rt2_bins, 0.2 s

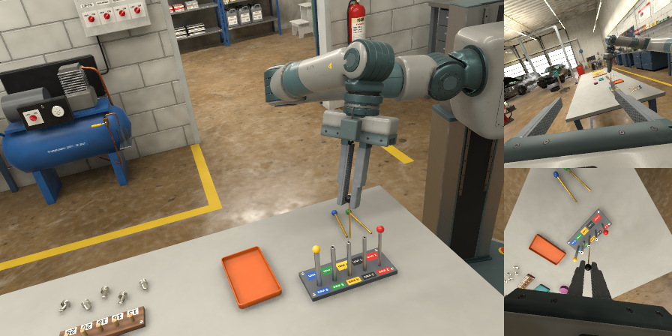R 463 -608 214, 25 -23 -94, 68 73 0, 15. L 542 36 290, 19 -98 -7, -97 -18 -15, 128. Camera 1068 -781 664, -87 0 -50, 8 99 -15

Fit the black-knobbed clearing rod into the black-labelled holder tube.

0 126 141 130 128 128 128 234 128 128 128 128 128 128 0
